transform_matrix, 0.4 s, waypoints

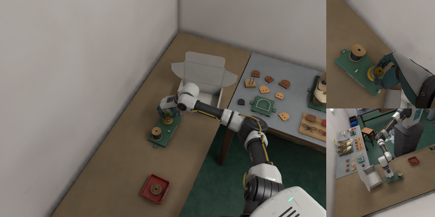R 462 -593 887, -1 0 -100, 100 5 -1, 38, tips 15 20 124, 24 73 126, 6 73 125, -10 40 66, -22 39 59. Base. Camera 204 145 2051, 21 -54 -82, -95 -30 -4
matrix: -0.047 0.999 -0.005 0.462 0.999 0.047 0.004 -0.593 0.004 -0.005 -1.000 0.887; gripper: 0.038; thumb: 0.015 0.020 0.124; index: 0.024 0.073 0.126; middle: 0.006 0.073 0.125; ring: -0.010 0.040 0.066; little: -0.022 0.039 0.059
base: 0.000 0.000 0.000

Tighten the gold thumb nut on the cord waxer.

matrix: -0.487 0.874 0.002 0.464 0.874 0.487 0.003 -0.593 0.002 0.003 -1.000 0.887; index: 0.023 0.073 0.126; ring: -0.010 0.041 0.066; little: -0.021 0.039 0.060
